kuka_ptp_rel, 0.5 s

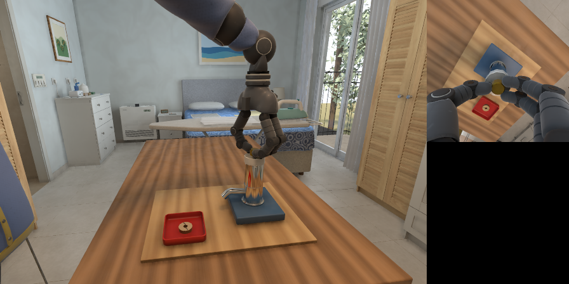R joints 142 -6 -146 83 -31 58 -124, 837 89 997, 0 0 -100, 61 -79 0, 16, tips 0 -22 158, 15 17 159, -15 16 159. Torso joints 450. Base. Camera 699 -468 1197, 5 96 -28, 100 -5 -1

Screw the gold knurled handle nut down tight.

PTP_REL {A1 -4.91, A2 4.07, A3 10.45, A4 -2.38, A5 -19.37, A6 -4.59, A7 45.24}
GRIP(1.1)
SET_thumb({thumb_x 0.0, thumb_y 1.2, thumb_z -0.2})
SET_index({index_x 0.0, index_y -1.2, index_z -0.2})
